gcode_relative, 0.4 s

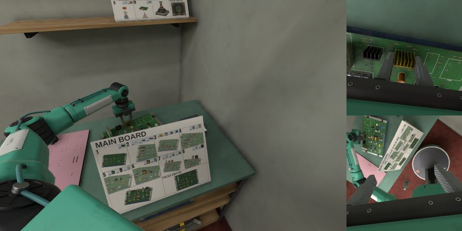R 459 76 1499, 8 18 -98, -4 -98 -19, 110. L 589 577 841, 0 0 -100, 89 -46 0, 37. Base. Camera 130 41 1442, 68 35 -65, 45 -89 0

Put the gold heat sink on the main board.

T2 G91 G1 X0.5 Y-0.1 Z-0.7 A0.0 B0.0 C0.0 S46.8
